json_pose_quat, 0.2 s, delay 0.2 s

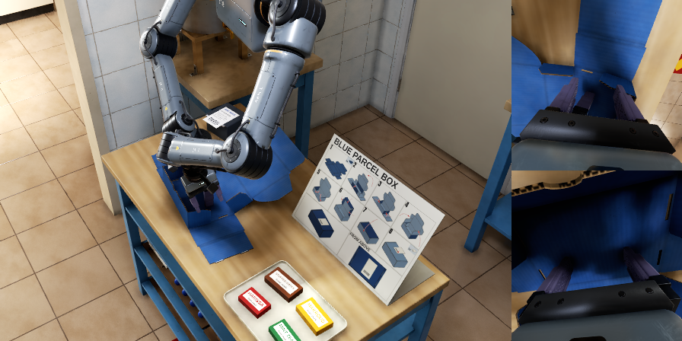R 212 -11 18, 0 -1 -100, -1 -100 1, 94. L 239 108 91, -22 0 -98, 98 -1 -22, 66. Base. Camera 659 1280 1282, -34 -68 -65, -89 45 0
{"right": {"position": [0.212, -0.011, 0.018], "rotation": [0.005, 1.000, -0.007, -0.002], "gripper": 0.094}, "left": {"position": [0.239, 0.108, 0.091], "rotation": [0.076, -0.708, -0.698, 0.080], "gripper": 0.066}, "base": [0.000, 0.000, 0.000]}

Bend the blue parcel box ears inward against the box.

{"right": {"position": [0.209, -0.067, 0.094], "rotation": [0.002, 0.999, -0.007, 0.043], "gripper": 0.040}, "left": {"position": [0.236, 0.110, 0.087], "rotation": [0.085, -0.706, -0.698, 0.085]}}
